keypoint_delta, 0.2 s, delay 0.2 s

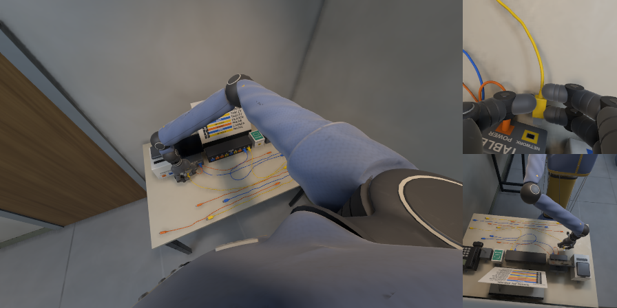R -276 886 498, 14 99 7, -84 16 -52, 7, tips 0 -16 158, 15 11 161, -15 15 161. Base. Camera 938, 0 79 61, 100 0 0

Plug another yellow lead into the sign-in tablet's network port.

R490523532494502492503499502t500516490i500487492m500485492 B500500500
